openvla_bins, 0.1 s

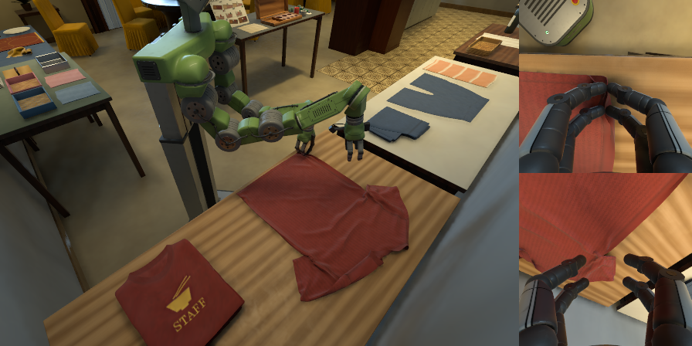R 377 -83 1004, 22 70 68, 13 -71 69, 49, tips 18 -33 147, 18 33 146, -18 33 147, -18 -33 147. L 237 -113 1330, 1 70 72, 74 -49 46, 0, tips 18 8 144, 18 -7 143, -18 -8 144, -18 8 144. Base. Camera 1694, -2 -70 -71

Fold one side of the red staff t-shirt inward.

128 128 128 128 128 128 100 128 128 128 128 128 128 128 128 128 128 128 128 126 130 126 128 131 131 0 128 128 128 128 128 128 128 128 128 128 128 128 130 124 132
